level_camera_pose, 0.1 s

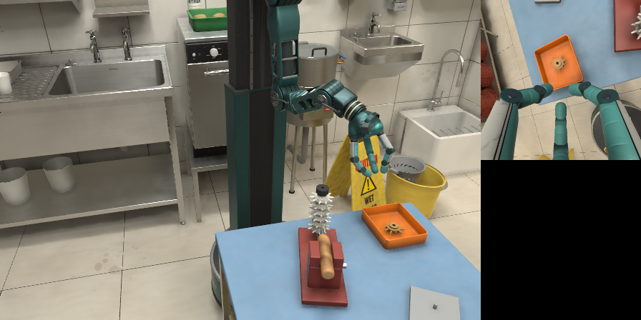R 355 581 935, 25 86 -44, -70 47 54, 28, tips 0 -23 152, 19 11 153, -19 11 153. Base. Camera 1591, -1 50 86, 100 2 0
R589645484525586456430547554028t500500500i500500500m500500500 B500500500

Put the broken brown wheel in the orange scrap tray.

done
